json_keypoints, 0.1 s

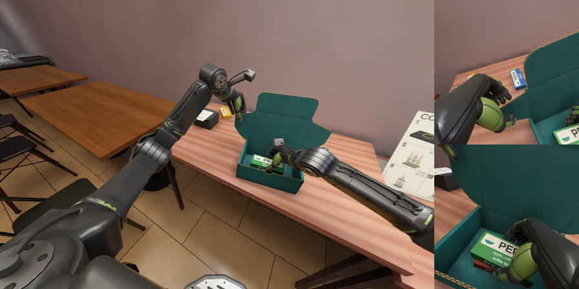R 559 -12 53, 7 45 -89, 100 2 9, 55, tips 15 7 124, 21 78 125, 4 77 126, -12 75 122, -27 75 108. L 634 129 197, 6 -34 -94, -100 -3 -5, 27, tips 15 -25 125, 21 -68 125, 4 -68 126, -13 -68 122, -27 -70 109. Base. Camera 103 31 490, 72 28 -64, 36 -93 0
{"right": {"points": [550.6, -66.2, 159.9, 521.4, -12.9, 49.8, 596.3, -11.4, 56.4], "thumb": [15.3, 7.3, 124.2], "index": [21.0, 78.3, 125.4], "middle": [3.9, 76.9, 125.8], "ring": [-12.2, 75.3, 121.7], "little": [-27.4, 74.5, 108.3]}, "left": {"points": [627.5, 169.4, 309.6, 610.6, 128.4, 195.6, 657.8, 129.6, 197.9], "thumb": [15.1, -25.3, 124.6], "index": [20.9, -67.6, 125.4], "middle": [3.6, -67.6, 125.6], "ring": [-12.8, -68.1, 121.8], "little": [-27.4, -70.3, 109.4]}, "base": [0.0, 0.0, 0.000]}

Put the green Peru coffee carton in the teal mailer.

{"right": {"points": [550.7, -66.5, 161.8, 513.1, -13.3, 51.0, 604.5, -11.5, 58.9], "thumb": [15.3, -1.7, 124.2], "index": [21.0, 90.3, 125.4], "middle": [3.9, 90.9, 125.8], "ring": [-12.2, 89.3, 121.7], "little": [-27.4, 87.5, 109.3]}, "left": {"points": [627.4, 169.4, 309.5, 610.6, 128.4, 195.6, 657.7, 129.7, 197.9], "thumb": [15.1, -25.4, 124.7], "index": [20.9, -67.7, 125.3], "middle": [3.6, -67.5, 125.6], "little": [-27.4, -69.9, 109.5]}, "base": [0.0, -0.1, 0.000]}
